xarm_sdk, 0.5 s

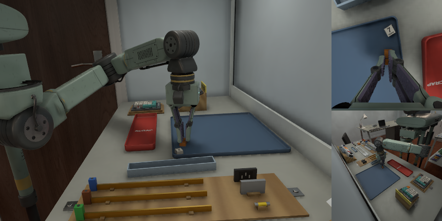R 643 26 31, 0 0 -100, -96 30 0, 7. Base. Camera 561 -579 288, 5 96 -29, 100 -7 -6
arm.set_servo_cartesian([642.7, 26.5, 30.8, 179.7, 0.1, -107.2])
arm.set_gripper_position(49)
base.move(0.0, 0.0, 0.0)

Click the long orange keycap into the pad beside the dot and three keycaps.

arm.set_servo_cartesian([642.6, 27.3, 43.9, 180.0, 0.2, -107.6])
arm.set_gripper_position(177)
base.move(0.1, 0.0, 0.0)
